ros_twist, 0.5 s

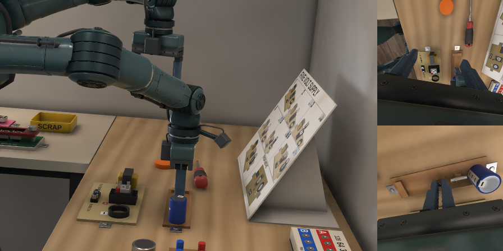R 527 -76 856, 0 0 -100, -9 -100 0, 8. L 468 114 1052, 0 0 -100, 93 -38 0, 86. Base. Camera 425 -1329 1346, 8 96 -26, 99 -7 7

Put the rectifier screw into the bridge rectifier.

right_twist: {linear: {x: 0.000, y: -0.001, z: 0.024}, angular: {x: 0.01, y: 0.00, z: 0.00}}
right_gripper: {position: 0.005}
left_twist: {linear: {x: 0.064, y: 0.009, z: -0.054}, angular: {x: 0.00, y: 0.00, z: 1.60}}
left_gripper: {position: 0.075}
cmd_vel: {linear: {x: 0.000, y: 0.000}, angular: {z: 0.000}}
